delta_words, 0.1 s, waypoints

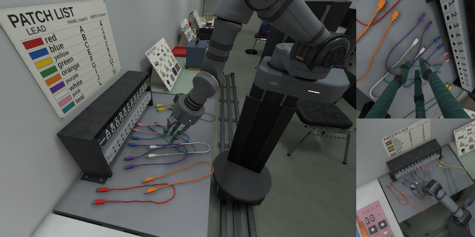R -41 479 470, -43 89 12, -90 -42 -10, 30. Base. Camera 576, -1 63 77, 100 1 0

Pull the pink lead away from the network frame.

R left 2 up 3 away 46 tipaway 1 cw 15 tipleft 9 B500500500
